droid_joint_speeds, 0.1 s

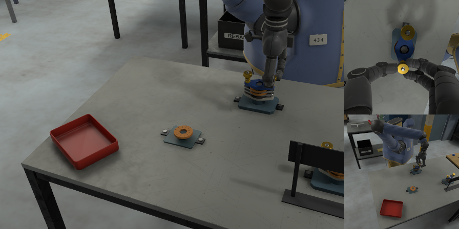R joints -1 137 23 130 -67 46 4, 491 -379 95, 0 0 -100, -83 55 1, 13, tips 0 -19 158, 15 18 160, -15 15 159. Torso joints 371. Base. Camera 1473 -819 773, -80 10 -59, 19 98 -8

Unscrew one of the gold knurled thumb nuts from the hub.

[0.05, 0.05, -0.08, 0.03, 0.12, -0.02, -1.70, 1.00, 0.000, -0.011, 0.006, 0.000, 0.009, 0.000, 0.000, 0.000, 0.000, 0.001, 0.000, 0.000, 0.00]
